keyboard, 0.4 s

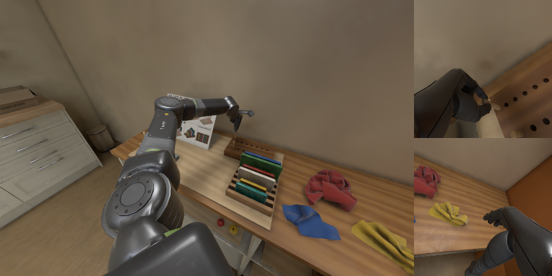R 529 300 0, 0 100 0, 86 0 51, 96, tips 15 -12 123, 21 106 124, 4 106 125, -13 107 122, -28 104 102. L 172 458 710, 3 100 5, -50 5 -87, 0, tips 15 -36 124, 16 -57 126, 7 -46 63, -10 -43 56, -22 -42 51. Base. Head 60 36. Camera 612, -1 59 80, 100 2 0

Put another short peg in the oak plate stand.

L> d9 f20 w1 x1
